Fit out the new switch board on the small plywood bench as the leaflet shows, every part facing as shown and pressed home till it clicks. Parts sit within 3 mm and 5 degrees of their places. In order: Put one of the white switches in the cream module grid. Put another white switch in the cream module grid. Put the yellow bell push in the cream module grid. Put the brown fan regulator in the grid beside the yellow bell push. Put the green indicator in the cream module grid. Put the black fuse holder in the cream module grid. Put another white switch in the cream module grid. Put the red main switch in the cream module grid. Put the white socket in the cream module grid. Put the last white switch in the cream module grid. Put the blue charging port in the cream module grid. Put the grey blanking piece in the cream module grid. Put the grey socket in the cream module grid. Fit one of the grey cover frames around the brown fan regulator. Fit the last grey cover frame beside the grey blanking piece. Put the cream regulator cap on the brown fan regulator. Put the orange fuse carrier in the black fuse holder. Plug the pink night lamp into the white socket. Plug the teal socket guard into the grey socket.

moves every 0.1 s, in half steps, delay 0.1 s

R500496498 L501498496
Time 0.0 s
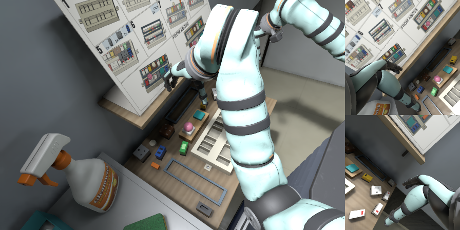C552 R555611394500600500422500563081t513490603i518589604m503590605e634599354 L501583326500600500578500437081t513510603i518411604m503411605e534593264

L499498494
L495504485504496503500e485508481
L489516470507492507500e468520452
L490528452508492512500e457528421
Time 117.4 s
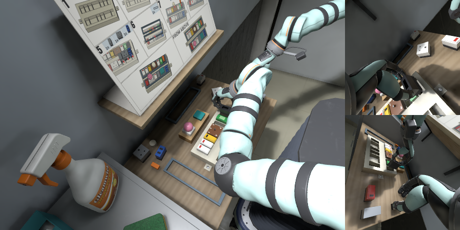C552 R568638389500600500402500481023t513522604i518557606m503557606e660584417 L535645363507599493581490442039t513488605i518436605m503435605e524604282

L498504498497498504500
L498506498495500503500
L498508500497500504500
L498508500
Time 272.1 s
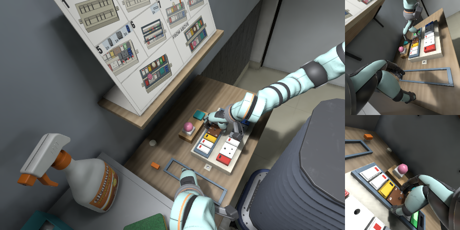C552 R523655344499600501417499556042t512512604i517568605m503566604e606620369 L498638285499600500519500402050t513493605i518429606m504430605e515554203

R504512501t501502500m500500501
R504508503t500501500i501500500
R504502503
R504498501t501500500i500501500
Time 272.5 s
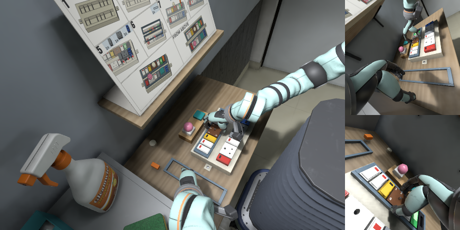C552 R523655344499600501417499556043t513512604i518568605m503566604e606620369 L498638286500600500519500402050t513493605i518429606m504430605e515554203

R504494501m500501501
R504490501t500501500i500499500
Rt499500500i500499500
Rt500499500
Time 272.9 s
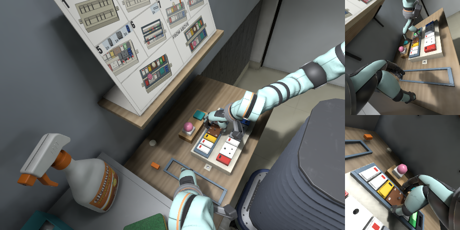C552 R523654344500600500417500556043t513512604i518568605m503567605e607621369 L498638286500600500519500402050t513493605i518429606m504430605e515554203

R502496500
Rt500499500
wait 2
Le505514493
Le510528490
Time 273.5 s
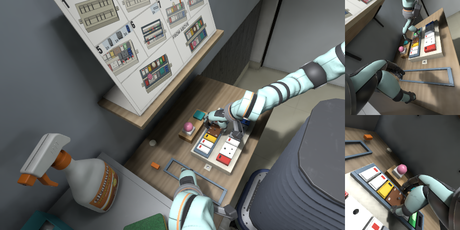C552 R523654344500600500417500556043t513511604i518568605m503567605e606620369 L498638286500600500519500402050t513493605i518429606m504430605e515554203

Le513530486
Le517540483
Le519546483
Le521548485
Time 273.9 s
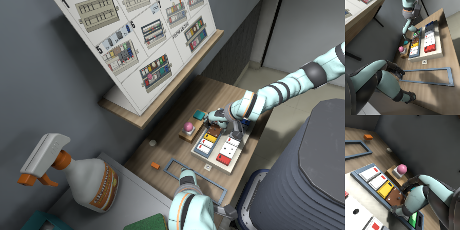C552 R523654344500600500417500556043t513511604i518568605m503567605e606620369 L498638286500600500519500402050t513493605i518429606m504430605e518560200

Le525556486
Le529562487
Le526556492
hold
